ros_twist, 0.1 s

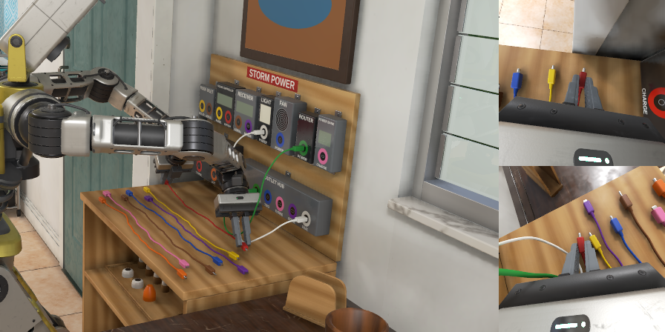R 506 -275 37, -15 -62 -77, -97 24 -1, 12. L 538 250 39, 8 64 -77, 99 -13 -1, 12. Base. Camera -330 -1586 665, 52 81 -27, 85 -52 7

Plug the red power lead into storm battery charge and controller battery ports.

right_twist: {linear: {x: -0.180, y: 0.007, z: 0.041}, angular: {x: 0.00, y: 0.00, z: 0.00}}
right_gripper: {position: 0.000}
left_twist: {linear: {x: -0.179, y: -0.006, z: 0.034}, angular: {x: 0.00, y: 0.00, z: 0.00}}
left_gripper: {position: 0.000}
cmd_vel: {linear: {x: 0.000, y: 0.000}, angular: {z: 0.00}}
